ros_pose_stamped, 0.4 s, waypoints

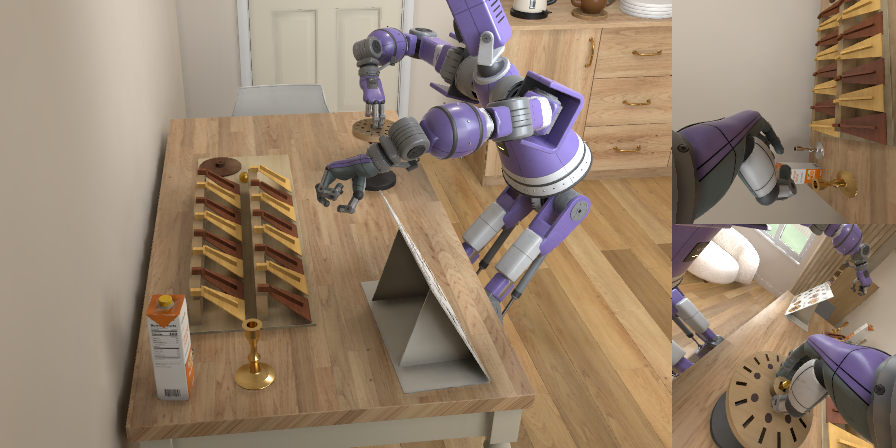R 307 -276 200, 1 1 -100, 28 96 1, 24, tips 16 27 124, 24 66 125, 6 66 125, -10 43 55. L 752 395 333, 56 30 -78, -56 83 -8, 9, tips 17 -29 107, 18 -64 107, 6 -43 75, -10 -40 66. Base. Camera 1340 1729 1147, -35 -79 -50, -91 41 1
right_pose: {position: {x: 0.3072, y: -0.2757, z: 0.2000}, orientation: {x: 0.140, y: 0.990, z: 0.003, w: 0.005}}
right_gripper: {position: 0.0242}
right_thumb: {thumb_x: 0.0155, thumb_y: 0.0269, thumb_z: 0.1242}
right_index: {index_x: 0.0237, index_y: 0.0661, index_z: 0.1253}
right_middle: {middle_x: 0.0062, middle_y: 0.0660, middle_z: 0.1252}
right_ring: {ring_x: -0.0099, ring_y: 0.0432, ring_z: 0.0552}
left_pose: {position: {x: 0.7523, y: 0.3952, z: 0.3332}, orientation: {x: -0.290, y: 0.897, z: 0.059, w: 0.329}}
left_gripper: {position: 0.0095}
left_thumb: {thumb_x: 0.0173, thumb_y: -0.0295, thumb_z: 0.1065}
left_index: {index_x: 0.0178, index_y: -0.0645, index_z: 0.1074}
left_middle: {middle_x: 0.0062, middle_y: -0.0435, middle_z: 0.0746}
left_ring: {ring_x: -0.0096, ring_y: -0.0400, ring_z: 0.0660}
base: {forward: 0.0000, left: 0.0000, turn_left: 0.000}

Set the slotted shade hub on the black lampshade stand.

right_pose: {position: {x: 0.3074, y: -0.2757, z: 0.1891}, orientation: {x: 0.140, y: 0.990, z: 0.005, w: 0.010}}
right_gripper: {position: 0.0093}
right_thumb: {thumb_x: 0.0163, thumb_y: 0.0396, thumb_z: 0.1212}
right_index: {index_x: 0.0229, index_y: 0.0610, index_z: 0.1242}
right_middle: {middle_x: 0.0060, middle_y: 0.0589, middle_z: 0.1222}
right_ring: {ring_x: -0.0099, ring_y: 0.0428, ring_z: 0.0556}
left_pose: {position: {x: 0.7521, y: 0.3953, z: 0.3331}, orientation: {x: -0.290, y: 0.897, z: 0.059, w: 0.329}}
left_gripper: {position: 0.0101}
left_thumb: {thumb_x: 0.0173, thumb_y: -0.0294, thumb_z: 0.1066}
left_index: {index_x: 0.0176, index_y: -0.0641, index_z: 0.1076}
left_middle: {middle_x: 0.0061, middle_y: -0.0434, middle_z: 0.0746}
left_ring: {ring_x: -0.0095, ring_y: -0.0400, ring_z: 0.0656}
base: {forward: 0.0000, left: 0.0002, turn_left: 0.000}
